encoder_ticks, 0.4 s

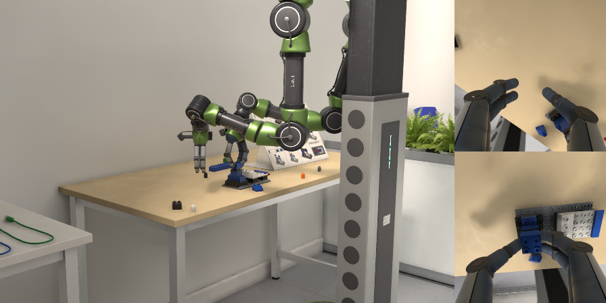R joints -43 9 98 28 -80 134, 393 140 874, 0 -3 -100, 3 -100 3, 25, tips 0 -20 143, 12 22 146, -12 22 146. L joints 27 -8 118 39 -97 113, 412 311 882, 0 0 -100, 65 -76 0, 38, tips 0 28 145, 12 -27 147, -12 -27 146. Torso joints 661. Base. Camera -1076 1775 1310, 67 -72 -17, -73 -68 0
1553,2145,3166,2364,1134,3568,25,0,-20,143,12,22,146,-12,22,146,2353,1955,3388,2494,949,3330,38,0,28,145,12,-27,147,-12,-27,146,661,0,0,2048

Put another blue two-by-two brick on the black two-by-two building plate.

1554,2139,3172,2365,1132,3567,10,0,6,132,12,-1,138,-12,-2,137,2353,1955,3389,2494,949,3330,38,0,28,145,12,-27,147,-12,-27,147,661,0,0,2048
